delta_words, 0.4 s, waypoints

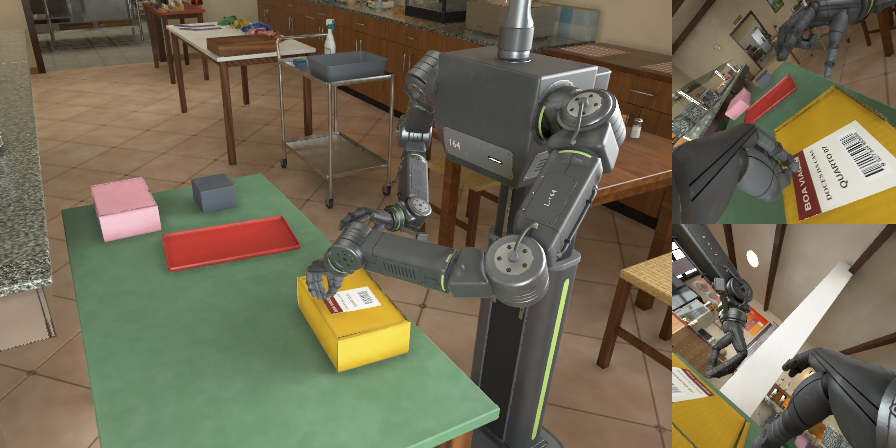R 36 646 1163, -71 51 -49, -42 -86 -29, 81, tips 12 -8 104, 20 86 105, 6 86 106, -8 34 55, -18 33 50. L -16 689 1009, -3 100 5, 54 6 -84, 0, tips 11 -38 100, 21 -42 105, 2 -43 106, -11 -42 102, -23 -44 92. Base. Camera 796, 0 46 89, 100 0 0

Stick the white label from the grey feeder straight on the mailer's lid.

R left 18 up 12 away 28 tipaway 1 ccw 3 tipright 1t500498500i500503499m500503500r500499500l500500500 L right 18 down 16 away 8 tipaway 0t502489495i498507497m501504499r500500500l500499500 B500500500
